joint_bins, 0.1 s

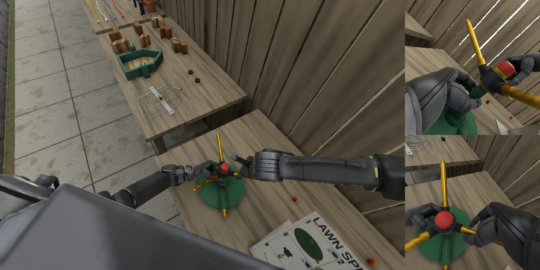R joints 73 28 -115 113 39 -63 121, 391 -19 164, -28 30 -91, 93 -17 -34, 10, tips 13 23 105, 12 55 106, 5 36 62, -8 33 54, -18 33 49. L joints 4 20 -34 62 143 -52 -46, 390 38 99, -19 -98 -4, -98 20 -1, 16, tips 13 -25 104, 20 -53 105, 6 -54 105, -9 -36 47, -18 -35 43. Torso joints 912. Base. Camera 121 23 769, 52 18 -83, 33 -94 0

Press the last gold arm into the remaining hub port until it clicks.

128 128 128 128 128 128 128 21 128 131 128 129 125 128 128 128 128 128 129 129 128 128 128 128 128 128 128 128 128 128 3 128 128 128 128 128 128 128 128 128 128 128 128 128 128 128 128 128 128 128
